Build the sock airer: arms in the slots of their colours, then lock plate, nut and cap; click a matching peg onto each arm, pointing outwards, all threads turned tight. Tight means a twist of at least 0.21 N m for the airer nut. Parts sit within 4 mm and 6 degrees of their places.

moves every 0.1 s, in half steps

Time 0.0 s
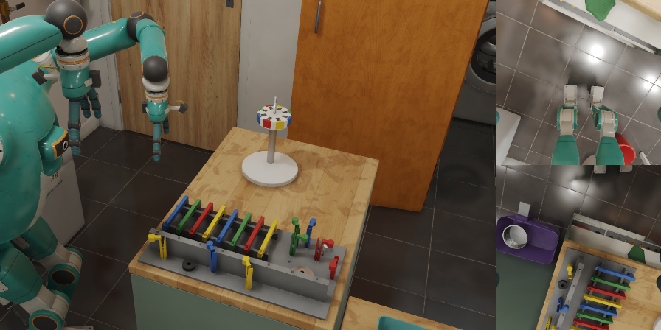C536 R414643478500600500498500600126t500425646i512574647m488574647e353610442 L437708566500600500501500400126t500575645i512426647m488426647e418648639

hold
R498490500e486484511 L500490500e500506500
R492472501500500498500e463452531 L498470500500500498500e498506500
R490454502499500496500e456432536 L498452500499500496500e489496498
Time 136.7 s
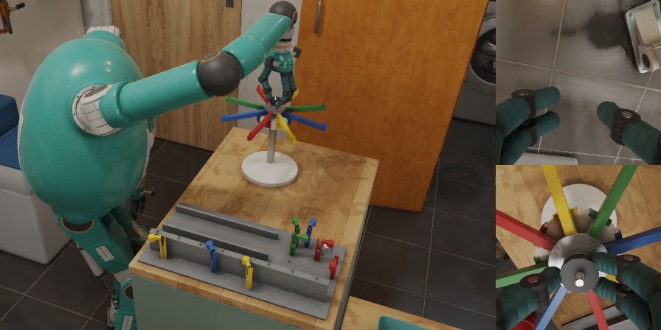C536 R519668568501600499566499425023t500479646i512519647m488519646e482620503 L394862663494599492481491402030t500524646i512477647m488477647e388731686

R502500502500608500500e490482504
R502500500500608500500
R502500500500610500500
R502502500500610500500e489480504
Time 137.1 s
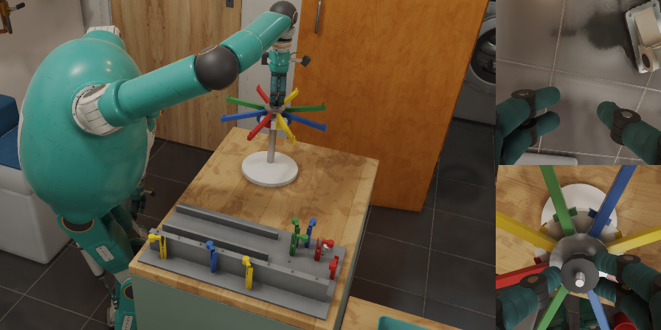C536 R519668568500600499492500400023t500479646i512519647m488519646e481617504 L394862663494599492481491402030t500524646i512477647m488477647e389731686

R502500500500608500500
R502500500500608500500
R502500500500608500500
R502500500500608500500
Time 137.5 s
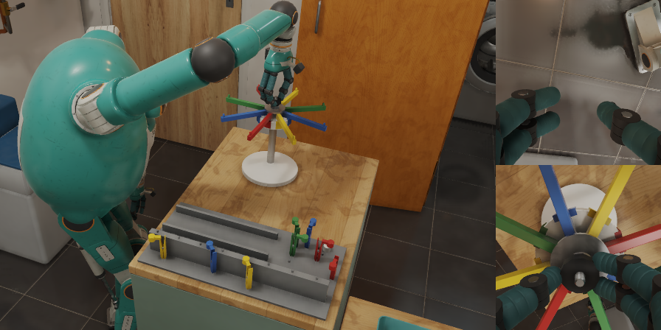C536 R520668568501600499424500435023t500479646i512519647m488519646e479613505 L394862663494599492481491402030t500524646i512477647m488477647e389731685

R502500500502610500500e487478504
R502500498502610500500
R500500498500608500500
R500500500500608502500
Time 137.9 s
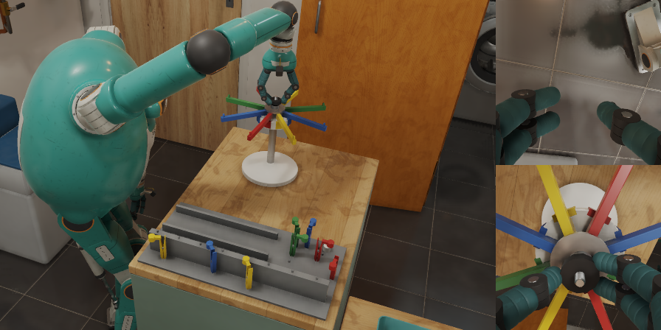C536 R520668568501600500401501510023t500479646i512519647m488519647e476609506 L394862663494599492481491402030t500524646i512477647m488477647e389731685

R500500500500608502500e488478510
R500500500500608500500
R498500500500608500500
R498502500500608500500
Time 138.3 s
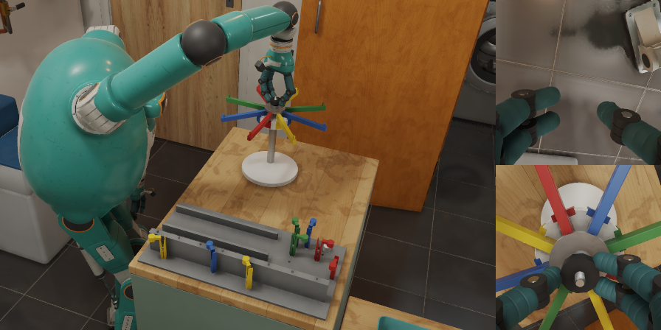C536 R520668567501600500438501578023t500479646i512519647m488519647e474605508 L394862663494599492481491402030t500524646i512477647m488477647e389731685

R498500500502608500500e485476517
R498500502502608500500
R498500502500610502500
R498500502500610502500
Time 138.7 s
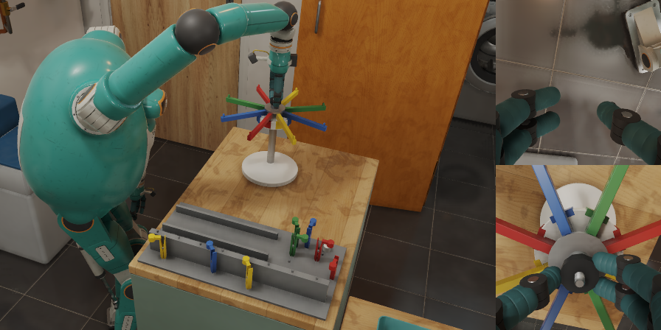C536 R520669567501600499513501599023t500479646i512519647m488519646e470600511 L394862663494599492481491402030t500524646i512477647m488477647e389731686

R498500502500600500500t500508497i500494498m500495498
R499500504502562500500t500503499i500498499m500498499
R499498504502524500500t500499500i500501500m500501500
Rt500498500i500503500m500502500
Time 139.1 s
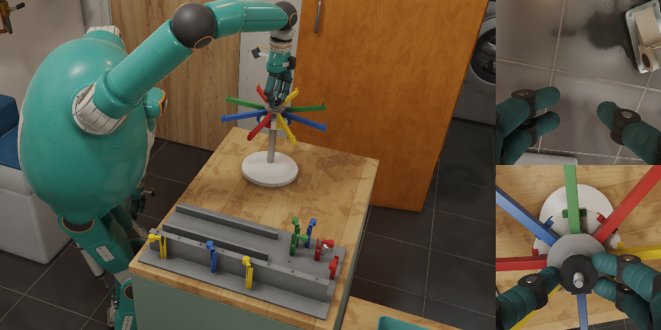C536 R520668567501600500550500587026t500477646i512519646m488520646e468598514 L394862663494599492481491402030t500524646i512477647m488477647e389731686

Rt500497500i500504500m500504500
Ri500504500
hold
hold
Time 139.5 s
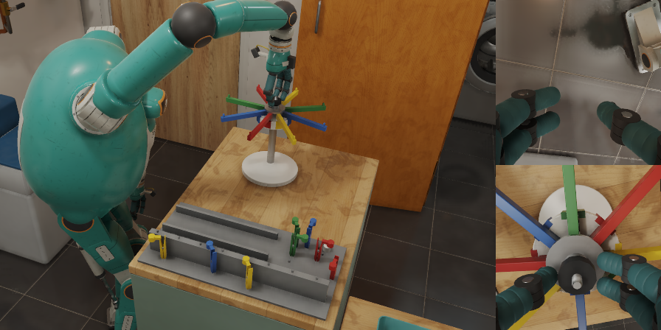C536 R520668568501600500549499587032t500474646i512523646m488523646e468598514 L394862663494599492481491402030t500524646i512477647m488477647e388731686

R502502498500492500500m500501500
R502500498500456500500
R500500500498416500500t500501499
R500500500498396500500e512516488
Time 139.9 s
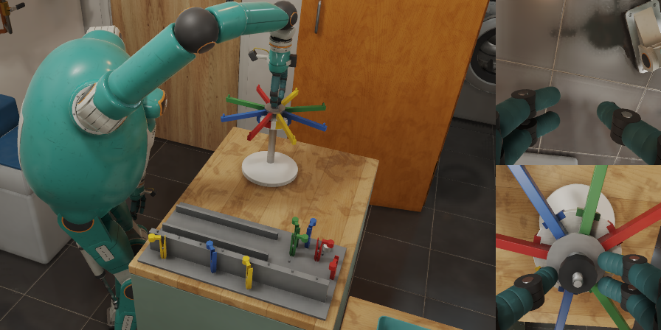C536 R520668568501600499510500599032t500475645i512524647m488524646e470600512 L394862663494599492481491402030t500524646i512477647m488477647e389731686

R502500500500392498500
R502500500500392498500
R500500500500392500500
R500500500498392500500
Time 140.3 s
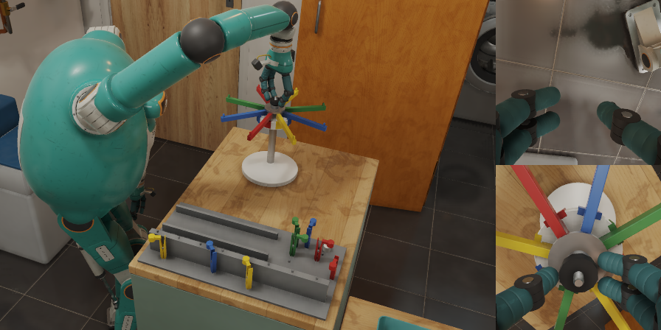C536 R520668568501600500436501577031t500475645i512524647m488524646e473604509 L394862663494599492481491402030t500524646i512477647m488477647e389731686

R500500500500392500500
R500502502500392500500e510516490
R500502502500392498500
R500500502498392498500
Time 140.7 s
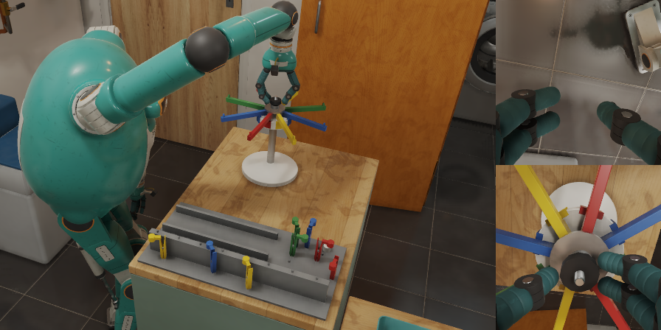C536 R520668568501600500400501508031t500475645i512524647m488524646e475608507 L394862663494599492481491402030t500524646i512477647m488477647e389731685

R500500500498392500500
R500500500500392500500
R498500498500392500500e509516492
R498500498500392500500
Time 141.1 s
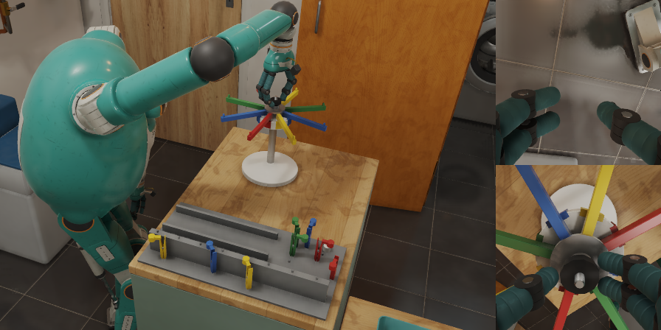C536 R520668568501600500425500434031t500475645i512524647m488524646e478613505 L394862663494599492481491402030t500524646i512477647m488477647e389731685

R498500500500390498500
R500502500500392500500
R500500500500392500500e508512499
R500500500500392500500
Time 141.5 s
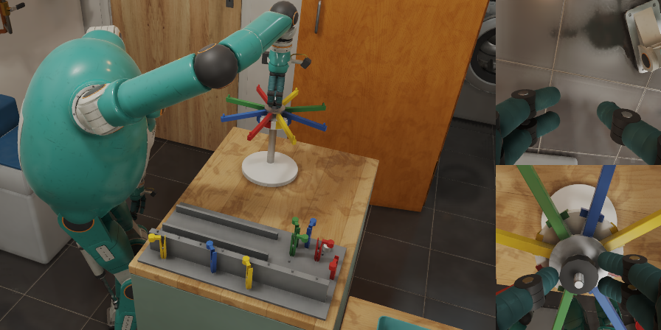C536 R520668568501600500495500400031t500475645i512524647m488524646e480616504 L394862663494599492481491402030t500524646i512477647m488477647e389731685

R498500500500392498500
R500500498500392498500
R500500498498392500500
R500500498498392500500e506512499
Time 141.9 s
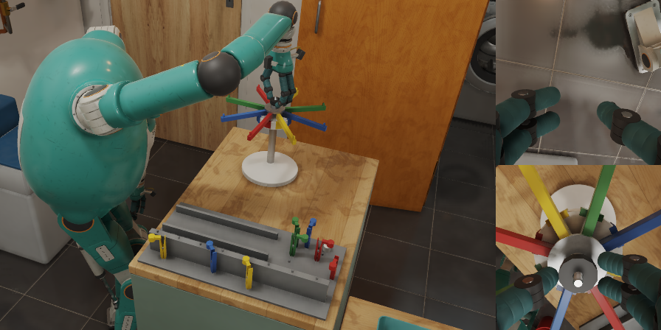C536 R520668568501600499568499427031t500475645i512524647m488524646e482620503 L394862663494599492481491402030t500524646i512477647m488477647e389731686

R500500500500390500500
R500500500500390500500
R500502498500400500500
R500500500500436500500
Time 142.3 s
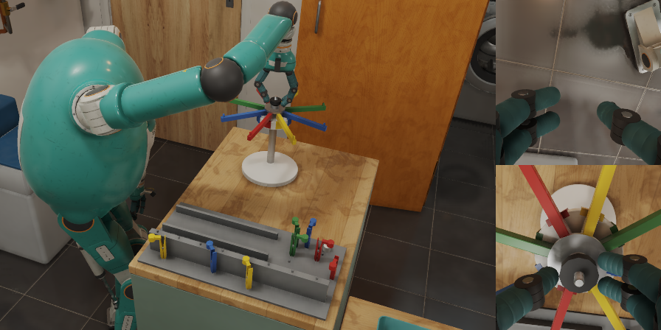C536 R520668568501600500600499492031t500475645i512524647m488524646e484624502 L394862663494599492481491402030t500524646i512477647m488477647e389731685

R500500500
Re496490503
hold
hold
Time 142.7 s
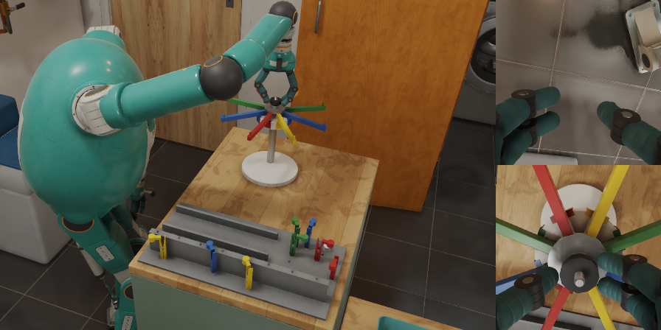C536 R519668568501600500600499497031t500475645i512524647m488524646e483623503 L394862663494599492481491402030t500524646i512477647m488477647e389731685

Rt500503500i500496500m500496500
Rt500504500i500495500m500495500
R500502500
Rt500504500i500498500m500495500
Rt500499500i500501500m500495500
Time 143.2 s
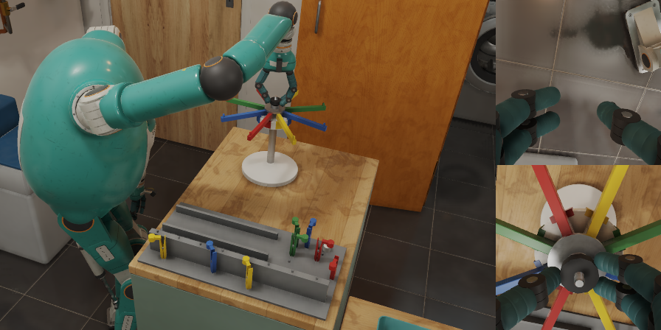C536 R519668568501600500600499496024t500478645i512521647m488519647e483623503 L394862663494599492481491402030t500524646i512477647m488477647e389731685

Rt500501500i500498500m500499500
Rt500504499i500495499m500497499
Rt500506498
R500500500500506500500t500505499
R500500500500544500500t500505498i500495498
R500500500500584500500t500506498i500494498m500496498
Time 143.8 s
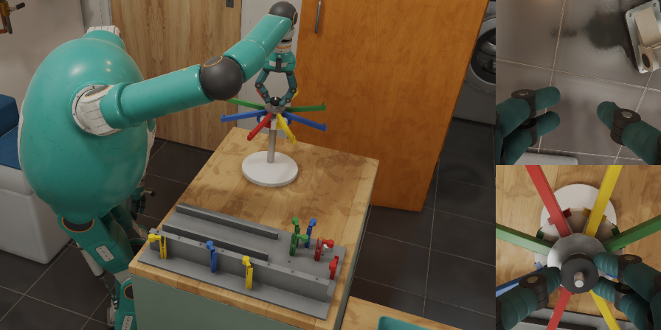C536 R519669568501600500599499484023t500479645i512520647m488518647e483623503 L394862663494599492481491402030t500524646i512477647m488477647e389731685

R500500502500604500500
R500500502500608500500t500507498m500496498
R500500502500608500500m500496499e490482502
R500500502502610500500
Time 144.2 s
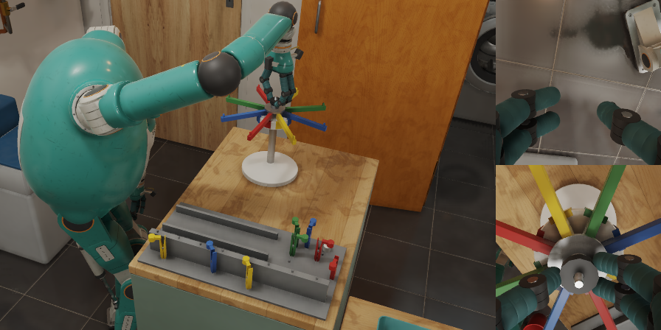C536 R519669568501600499559499419023t500479645i512520646m488518646e482620503 L394862663494599492481491402030t500524646i512477647m488477647e389731685

R502500502502610500500
R502500502500608500500
R502500502500608500500e491482506
R502500500500608500500t500508497i500493498m500494498
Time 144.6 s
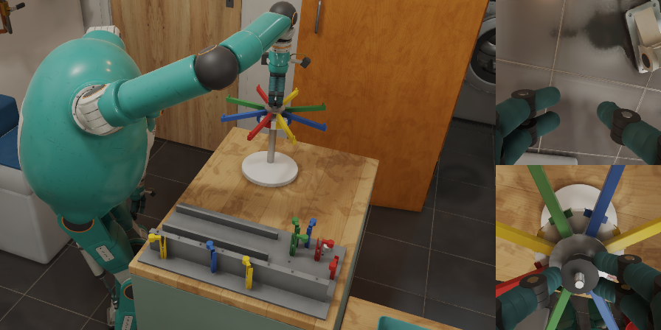C536 R520669568501600499483500401022t500479645i512520646m488518646e480616504 L394862663494599492481491402030t500524646i512477647m488477647e389731685

R502500500500608500500t500508498
R502500500500610502500t500509497i500492498m500493498e489480506
R502500500502610500500
R502500500500608500500
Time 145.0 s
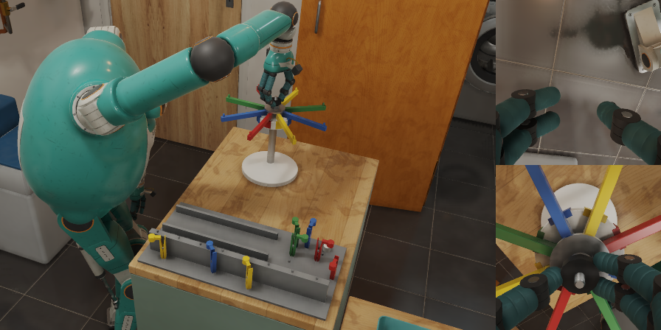C536 R520669568501600500417500444022t500480645i512520646m488518646e478612505 L393862663494599492481491402030t500524646i512477647m488477647e388731686

R502500500500608500500
R502500500500608500500e487480506
R500500500502608500500
R500500500502610500500
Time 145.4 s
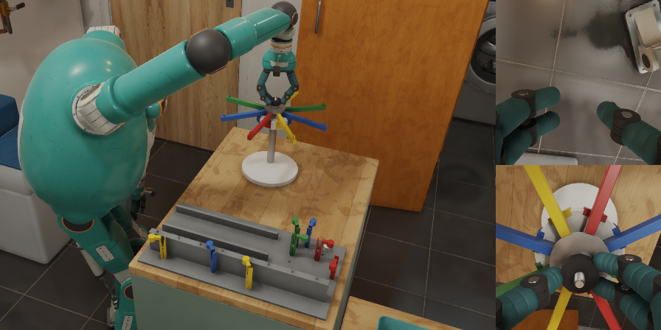C536 R520669568501600500402501520022t500480645i512520647m488518646e476609506 L394862663494599492481491402030t500524646i512477647m488477647e389731686

R500500500500610502500e486478513
R500500500500608502500
R500500500500608500500
R498502500500608500500
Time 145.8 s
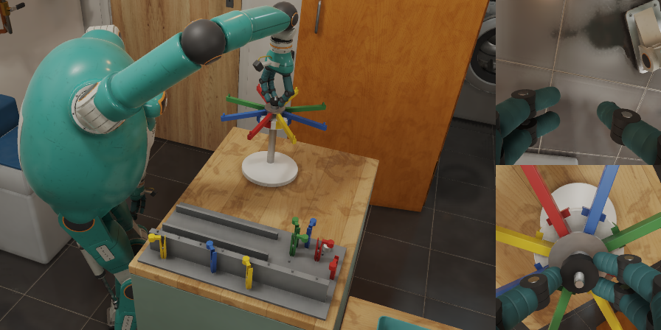C536 R520669567501600499446501584022t500479645i512520647m488518646e473604509 L394862663494599492481491402030t500524646i512477647m488477647e389731685

R498500500502608500500
R498500502502608502500e483476519
R498500502500608502500
R498500502500602500500t500507498i500494498m500496499
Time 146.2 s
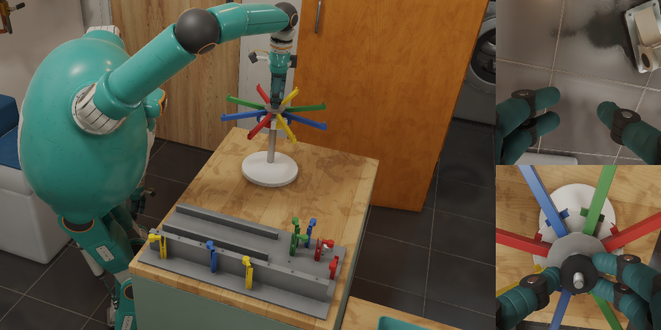C536 R520669567501600500523500597022t500479645i512519647m488517646e469600512 L393862663494599492481491402030t500524646i512477647m488477647e389731685

R498500502500564500500t500503499i500498499m500499499
R498498502500524500500t500499500i500501500m500501500
Rt500498500i500503500m500502500
Rt500497500i500504500m500503500
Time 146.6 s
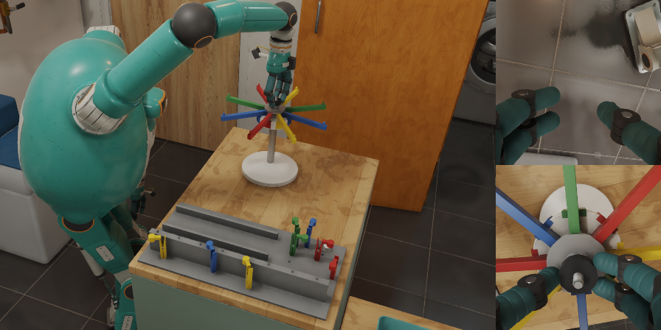C536 R520669567501600499550500587025t500477645i512520647m488519646e468598514 L394862663494599492481491402030t500524646i512477647m488477647e389731685

Rm500503500
hold
Rm500502500
R502502500500492500500t500501500m500503500
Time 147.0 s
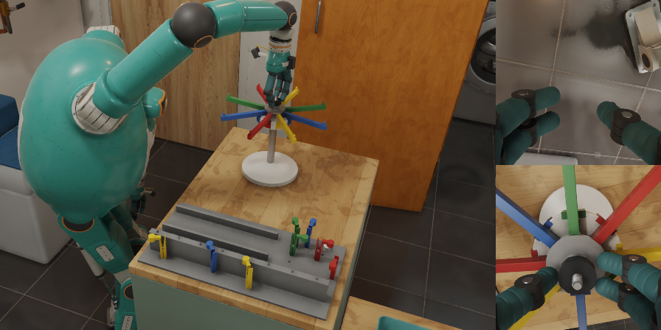C536 R520669568501600499549500587030t500475645i512523647m488521646e468598514 L394862663494599492481491402030t500524646i512477647m488477647e389731685

R502500500500456500500t500501500
R502500498500416500500t500500501
R500500498500396500500t500499500
R500500500500392500500
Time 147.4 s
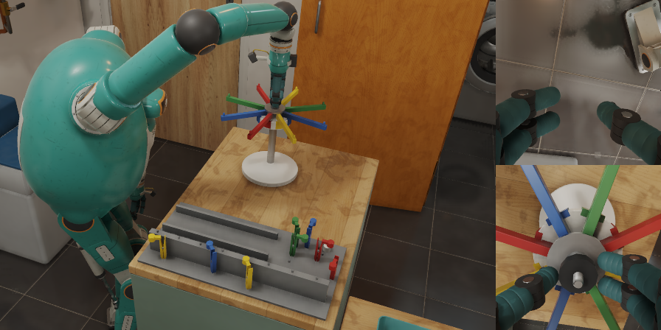C536 R520669567501600500500500600031t500475646i512524647m488524646e471601511 L394862663494599492481491402030t500524646i512477647m488477647e389731685

R500500500500392500500
R502500502500392498500e512518488
R500502500500392498500
R500500500498392498500
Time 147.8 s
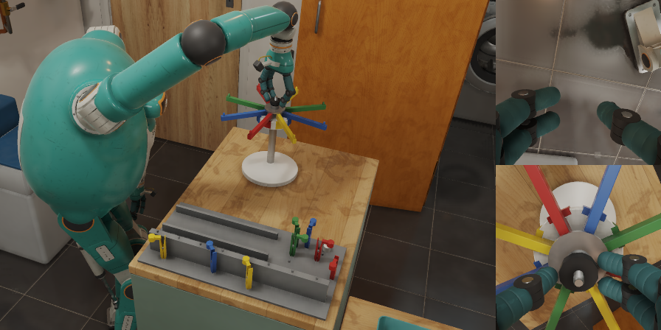C536 R520669568501600500429501570032t500474645i512524647m488524646e474606508 L394862663494599492481491402030t500524646i512477647m488477647e389731685

R500500500498392500500
R500500502500392500500
R500500500500392500500e508516490
R500500500500392498500
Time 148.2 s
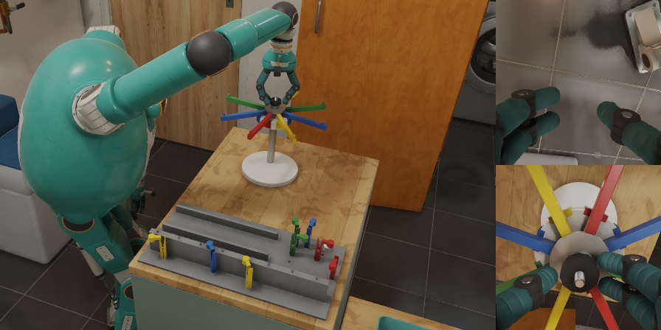C536 R520669568501600500400501498032t500474645i512524647m488524646e477610506 L394862663494599492481491402030t500524646i512477647m488477647e389731685

R500500500500392500500
R500500500498392500500
R500502500498392498500e507514495
R498502500500390498500
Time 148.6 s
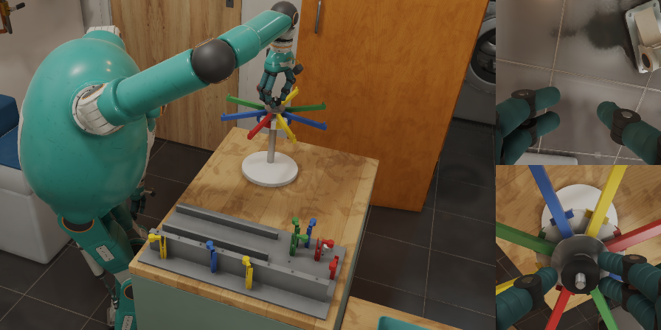C536 R520669568501600499432500427032t500474645i512524647m488524646e479614505 L394862663494599492481491402030t500524646i512477647m488477647e389731686

R498500500500390500500
R500500500500392500500
R500500500500392500500e508514497
R500500498498392500500
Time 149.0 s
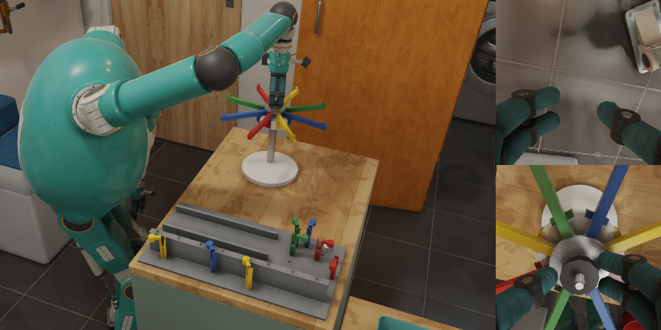C536 R520669568501600500505500400032t500474645i512524647m488524646e481618503 L394862663494599492481491402030t500524646i512477647m488477647e389731686

R498500498498392500500
R498500500500392500500
R500500500500392500500e506512499
R500500498500392500500
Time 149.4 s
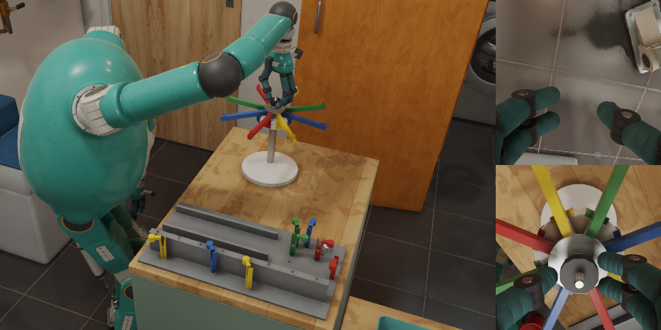C536 R520669568501600499575499434032t500474645i512524647m488524646e483621503 L394862663494599492481491402030t500524646i512477647m488477647e389731686

R500500498500392500500
R500502498500398500500
R502500500500436500500
R500500500500476500500
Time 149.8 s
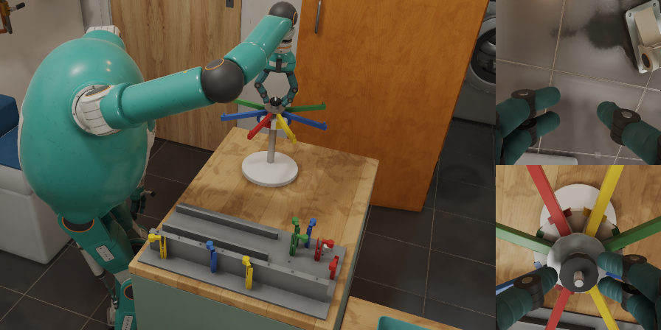C536 R520669568501600500600499495032t500474645i512524647m488524646e484624502 L394862663494599492481491402030t500524646i512477647m488477647e389731685

hold
hold
Rt500504500i500496500m500496500
Rt500505500i500495500
R500502500i500495500m500496500
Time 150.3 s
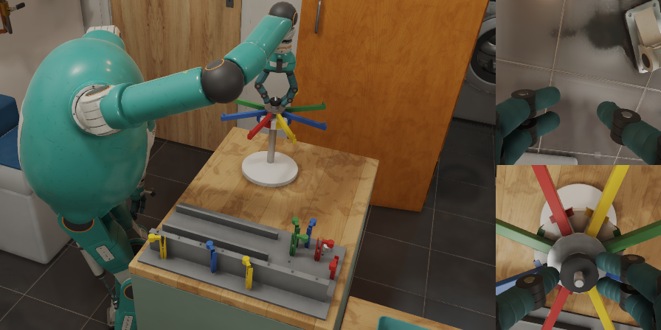C536 R519669568501600500600499497027t500477645i512521647m488522646e484624502 L394862663494599492481491402030t500524646i512477647m488477647e389731685

Rt500499500i500495500m500496500
Rt500499500i500499500m500496500
Rm500496500
Rm500499500
Rt500506498i500495498m500498499
Rt500511497i500491497m500494498
Rt500514495i500488496m500491496
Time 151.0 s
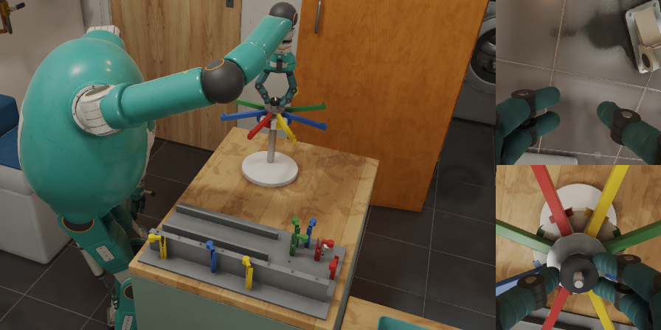C536 R520669568501600500600499496023t500478645i512519646m488518646e484624502 L394862663494599492481491402030t500524646i512477647m488477647e389731685

R500500500500506500500m500491497
R500500502500544500500t500512496m500491497e494486503
R500500502500584500500
R500498502500604500500
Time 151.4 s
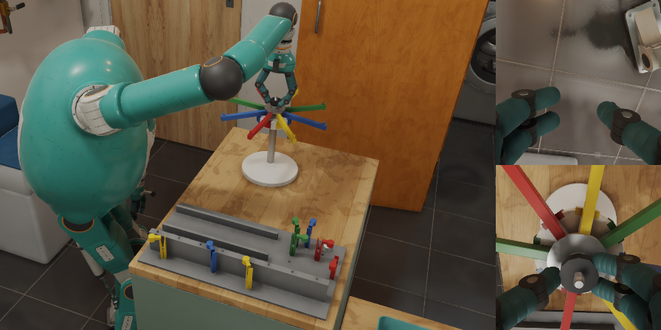C536 R519669568501600499594499466022t500479645i512519646m488517646e483622503 L394862663494599492481491402030t500524646i512477647m488477647e389731685

R500500502500608500500
R500500502500610500500e490480504
R502500502502610500500
R502500502502608500500
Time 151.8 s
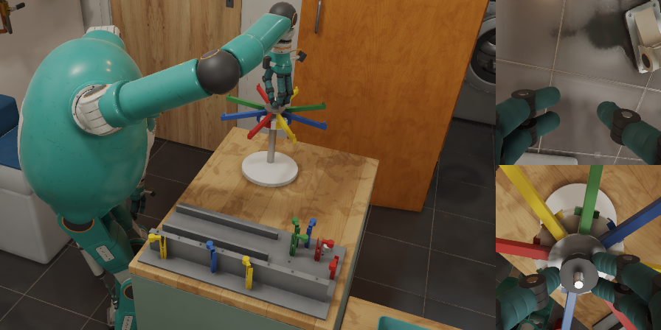C536 R519669568501600500541499409022t500478645i512519646m488517646e481619503 L394862663494599492481491402030t500524646i512477647m488477647e389731685

R502500502500608500500
R502500502500608500500
R504500501500610500500e491482506
R504500501500610500500
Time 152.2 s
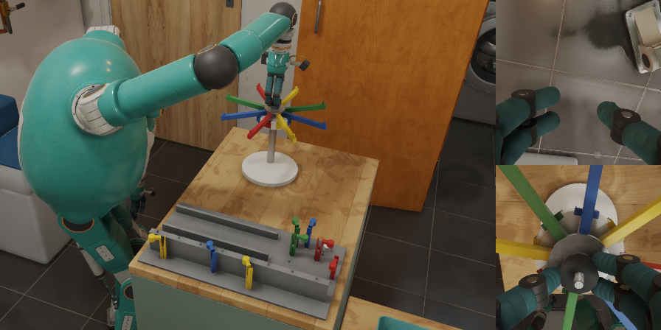C536 R519669568501600500464500407022t500478645i512519646m488517646e480616504 L394862663494599492481491402030t500524646i512477647m488477647e389731685

R504500499500608500500
R504500499502608500500e489480504
R504500499502608500500
R502500500500610500500
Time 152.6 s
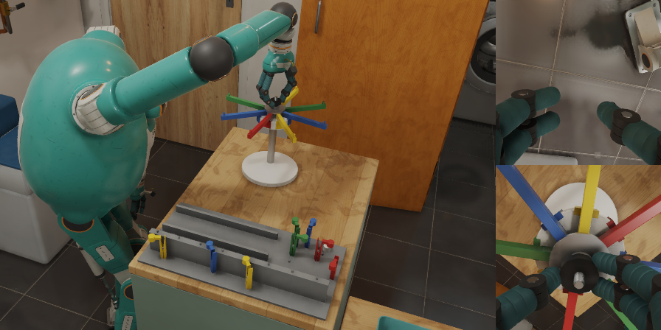C536 R520669568501600500408501461022t500479645i512519646m488517646e478612505 L394862663494599492481491402030t500524646i512477647m488477647e389731686

R502500500500610500500
R502500498500608500500e488478510
R502500498500600500500
R502500498500564500500
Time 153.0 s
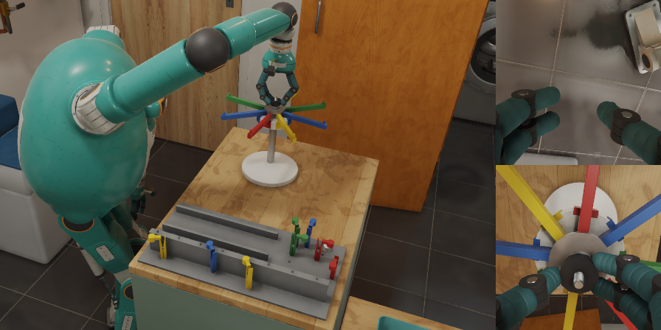C536 R520669568501600499407501537022t500479645i512519646m488517646e475608507 L394862663494599492481491402030t500524646i512477647m488477647e389731685

R500500498500524502500
hold
R500500500500500500500
hold
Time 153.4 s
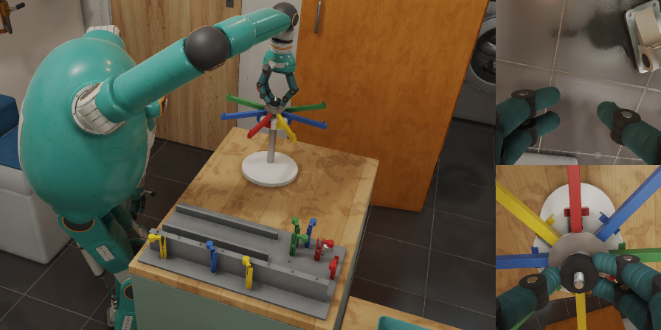C536 R520669568501600500412501547022t500479645i512519646m488517646e475608507 L394862663494599492481491402030t500524646i512477647m488477647e389731685

R500500498500506500500t500515494i500486495m500489496
R500500498500530500500t500525488i500479491m500481492
R500500498500558500500t500531484i500474489m500476489
R500500498500572500500
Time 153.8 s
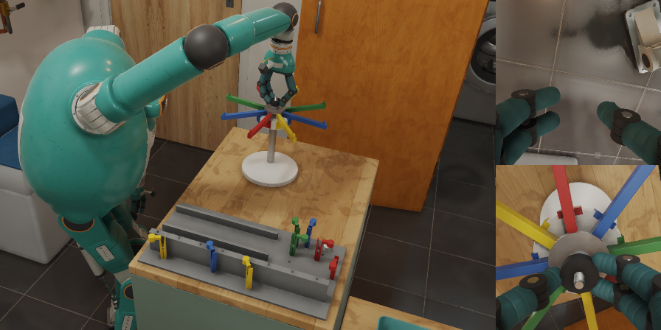C536 R520669568501600500423501564021t500480644i512518646m488517646e475607507 L394862663494599492481491402030t500524646i512477647m488477647e389731685

R500498498500576500500i500474488e488482512
R498498498500576500500
R498500500500576500500
R498500500502576500500
